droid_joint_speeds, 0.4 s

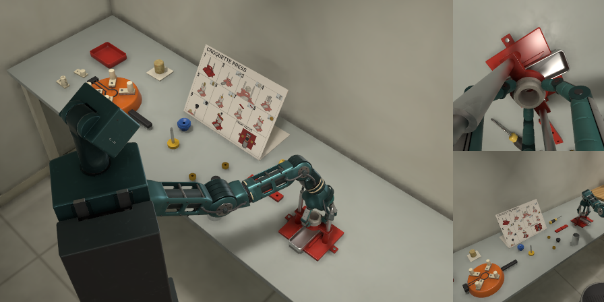R joints 83 55 45 -24 -68 -140, 121 -621 97, 1 0 -100, 49 87 0, 48, tips 0 -31 152, 28 16 152, -29 17 152. Torso joints 632. Base. Camera -801 -72 1537, 66 -18 -73, -28 -96 -1

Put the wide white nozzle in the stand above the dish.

[0.00, 0.01, -0.02, 0.00, 0.01, 0.00, 0.65, 0.000, -0.044, 0.016, 0.053, 0.029, 0.021, -0.050, 0.026, 0.020, 0.000, 0.000, 0.000, 0.000]
